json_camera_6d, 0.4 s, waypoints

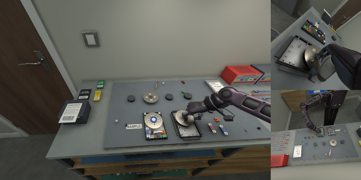R 279 147 567, 1 72 69, -98 -13 15, 18, tips 13 17 92, 14 57 93, 5 38 53, -9 36 47, -18 35 43. Base. Camera 1368, 0 -73 -68
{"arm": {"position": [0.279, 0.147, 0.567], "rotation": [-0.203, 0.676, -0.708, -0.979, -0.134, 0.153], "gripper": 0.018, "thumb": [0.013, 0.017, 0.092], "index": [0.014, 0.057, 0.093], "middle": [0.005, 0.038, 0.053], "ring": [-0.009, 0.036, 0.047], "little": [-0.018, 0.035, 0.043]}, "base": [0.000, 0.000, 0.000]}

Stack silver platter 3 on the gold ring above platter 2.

{"arm": {"position": [0.279, 0.150, 0.570], "rotation": [-0.204, 0.675, -0.709, -0.979, -0.134, 0.153], "gripper": 0.002, "thumb": [0.012, 0.021, 0.089], "index": [0.016, 0.047, 0.089], "middle": [0.005, 0.038, 0.053], "ring": [-0.009, 0.036, 0.047], "little": [-0.018, 0.035, 0.043]}, "base": [0.000, 0.000, 0.000]}
